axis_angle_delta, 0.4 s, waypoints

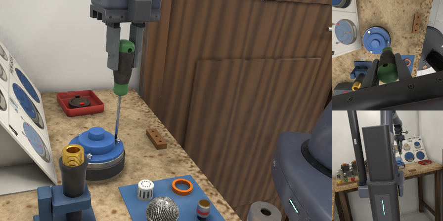R 478 -63 218, 2 0 -100, -73 -69 -1, 32. Camera 400 496 392, -1 -91 -42, -99 -3 11

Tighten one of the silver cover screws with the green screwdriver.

position: -0.3 0.4 -0.1; rotation: 0.00 0.02 -1.00 52.8; gripper: 2.2
